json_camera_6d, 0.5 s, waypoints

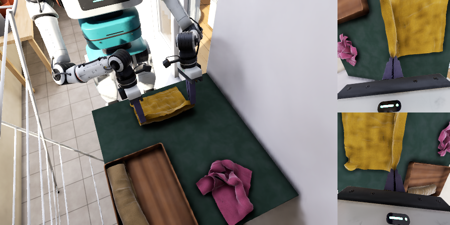R -109 25 843, 21 77 61, 37 52 -77, 3. L 102 -52 889, 15 78 60, -37 -52 77, 3. Base. Camera 784, -3 -57 -82
{"right": {"position": [-0.109, 0.025, 0.843], "rotation": [0.907, -0.384, 0.173, 0.366, 0.516, -0.774], "gripper": 0.003}, "left": {"position": [0.102, -0.052, 0.889], "rotation": [-0.918, 0.339, -0.206, -0.366, -0.521, 0.771], "gripper": 0.003}, "base": [0.000, 0.000, 0.000]}

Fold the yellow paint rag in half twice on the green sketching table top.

{"right": {"position": [-0.129, -0.013, 0.859], "rotation": [0.896, -0.409, 0.172, 0.345, 0.396, -0.851], "gripper": 0.003}, "left": {"position": [0.081, -0.089, 0.904], "rotation": [-0.918, 0.336, -0.209, -0.343, -0.411, 0.845], "gripper": 0.003}, "base": [0.000, 0.000, 0.000]}
